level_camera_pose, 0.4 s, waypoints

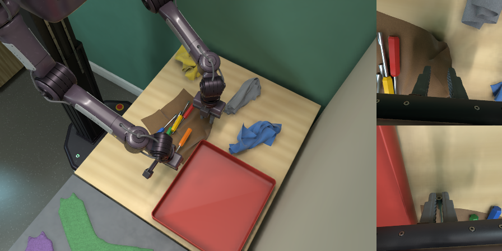R -46 1129 466, 9 99 13, -87 2 49, 9. L 97 1114 650, 0 100 0, 88 0 -47, 28. Base. Camera 1957, 2 88 48, 100 -2 0
R489782367509599513413502549009 L524779412500600500588500453028 B500500500

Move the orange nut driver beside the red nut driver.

R489782367509599513413502549000 L524786412499600500586500450028
